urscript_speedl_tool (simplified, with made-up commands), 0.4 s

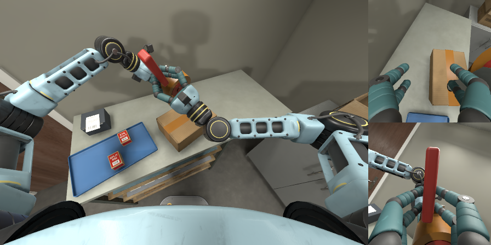R -67 218 316, -71 -33 63, 69 -51 51, 15, tips 19 -15 130, 19 16 130, -19 12 130, -19 -19 131. L -99 346 468, 56 76 34, 65 -14 -75, 77, tips 19 46 131, 19 -47 131, -19 -47 131, -19 47 131. Base. Head 0 55. Camera 616, 0 82 57, 100 0 0

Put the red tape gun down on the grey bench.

right: speedl(in_tool([-0.002, 0.006, -0.005, 0.00, 0.00, 0.00]), a=5)
right: rq_move(254)
right: set_thumb([0.000, 0.000, 0.000])
right: set_index([0.000, 0.000, 0.000])
right: set_middle([0.000, 0.000, 0.000])
right: set_ring([0.000, 0.000, 0.000])
left: speedl(in_tool([0.004, 0.004, 0.003, 0.00, 0.00, 0.00]), a=5)
left: rq_move(78)
left: set_thumb([0.000, 0.000, 0.000])
left: set_index([0.000, 0.000, 0.000])
left: set_middle([0.000, 0.000, 0.000])
left: set_ring([0.000, 0.000, 0.000])
set_base([0.047, -0.192, 0.377])
set_head([0.00, 0.00])
